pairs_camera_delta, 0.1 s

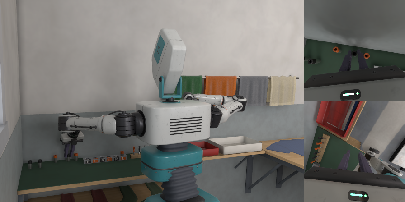R 193 228 1713, -7 96 25, 65 24 -72, 34. L -523 339 1757, -31 82 48, 78 -7 62, 21. Base. Camera 609, 2 -99 -13

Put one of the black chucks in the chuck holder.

R: position x=+0 y=+0 z=+0 | L: position x=+1 y=-7 z=-2 rotation rx=+0.0 ry=-0.5 rz=-0.1 grip=-21
